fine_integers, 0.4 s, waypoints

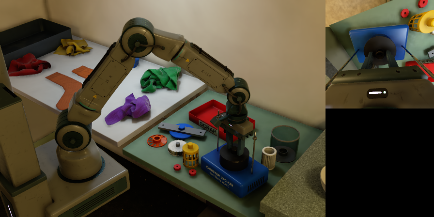R 466 -351 905, 0 -1 -100, 7 100 -1, 39. Base. Camera -426 -1059 1792, 54 65 -54, 75 -66 -5
46635,-35062,90511,1146,31380,-81,3860,0,0,0

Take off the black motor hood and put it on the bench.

46691,-35001,90313,1148,31369,-92,3860,0,-1,-2
